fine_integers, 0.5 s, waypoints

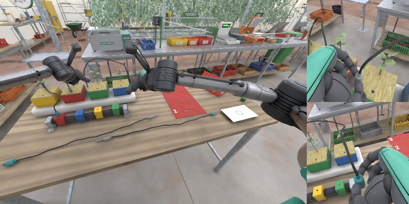R 518 -47 1097, 35 62 -70, 88 -48 1, 5, tips 18 33 106, 19 60 108, 7 45 62, -10 43 56, -22 42 51. L 729 153 1047, 47 -43 -77, -72 -69 -5, 3, tips 17 -34 106, 18 -58 108, 6 -45 62, -10 -43 56, -22 -42 51. Base. Head -16 35. Camera 121 -24 1350, 73 -23 -64, -28 -96 2
51803,-4659,109668,-22255,-13210,-9470,466,1775,3290,10606,1876,6029,10779,656,4483,6207,-1008,4342,5564,-2182,4162,5067,72944,15343,104719,25395,-11022,9330,293,1736,-3371,10639,1826,-5814,10803,612,-4513,6215,-1029,-4300,5579,-2212,-4174,5070,0,0,0,-2833,6121

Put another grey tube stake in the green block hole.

51803,-4659,109068,-22246,-13159,-9509,0,1791,3722,10339,1978,5251,10349,656,4491,6296,-1021,4370,5542,-2141,4162,5068,72944,15343,103119,25066,-10366,9948,0,1733,-4178,10227,1974,-4914,10291,611,-4515,6207,-1032,-4373,5498,-2200,-4244,5077,26,43,2,-2830,6118
